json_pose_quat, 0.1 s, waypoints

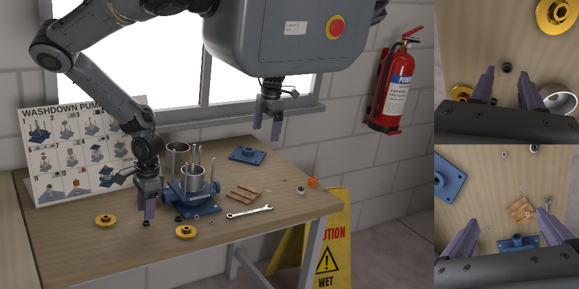R 362 -273 986, 0 -1 -100, -100 0 0, 94. L 281 178 831, 0 0 -100, 100 0 0, 40. Base. Camera -747 577 1570, 78 -47 -42, -48 -87 9
{"right": {"position": [0.362, -0.273, 0.986], "rotation": [0.003, 0.708, -0.706, 0.002], "gripper": 0.094}, "left": {"position": [0.281, 0.178, 0.831], "rotation": [0.000, 0.705, 0.709, -0.001], "gripper": 0.040}, "base": [0.000, 0.000, 0.000]}

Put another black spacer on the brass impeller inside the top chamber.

{"right": {"rotation": [-0.001, 0.708, -0.706, 0.002]}, "left": {"position": [0.282, 0.178, 0.812], "rotation": [0.001, 0.707, 0.707, 0.000]}}
